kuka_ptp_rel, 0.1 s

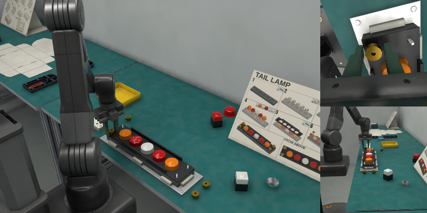R joints -47 25 120 0 35 -34, 313 174 55, 0 0 -100, 99 -16 0, 32. Torso joints 410. Base. Camera -335 -735 902, 60 58 -55, 69 -73 -2

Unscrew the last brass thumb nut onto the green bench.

PTP_REL {A1 -0.07, A2 0.00, A3 0.03, A4 -0.07, A5 -0.02, A6 12.08}
